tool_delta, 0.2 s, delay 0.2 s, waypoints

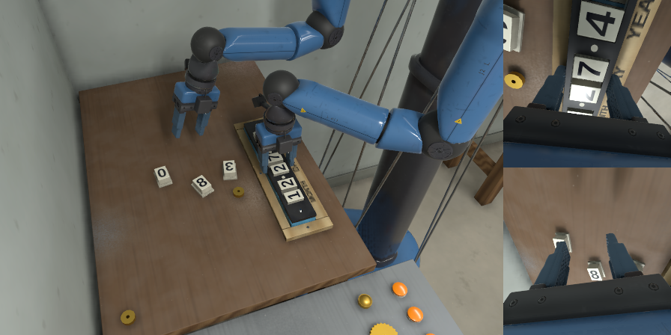R -157 693 742, -29 94 -17, 81 33 48, 53. L 60 743 679, 0 100 0, 94 0 33, 58. Base. Camera 782, 0 75 67, 100 0 0

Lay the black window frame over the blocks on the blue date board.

R500500500500499500500 L500500503500500501491 B500500500
